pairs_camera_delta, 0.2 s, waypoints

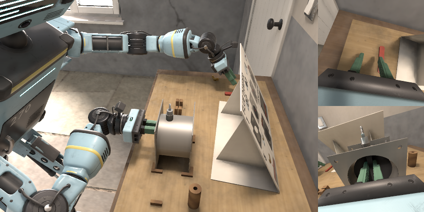R 20 70 787, 99 9 -12, -15 58 -80, 13. L 331 -119 1131, 62 69 36, -17 57 -80, 42. Base. Camera 637, -1 -81 -59

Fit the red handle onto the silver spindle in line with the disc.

R: position x=+0 y=+0 z=+0 rotation rx=+0.0 ry=+0.1 rz=-0.1 grip=-13 | L: position x=-1 y=+4 z=-3 rotation rx=+0.1 ry=-1.0 rz=+0.5 | base forward=+0 left=+0 turn_left=+0.0
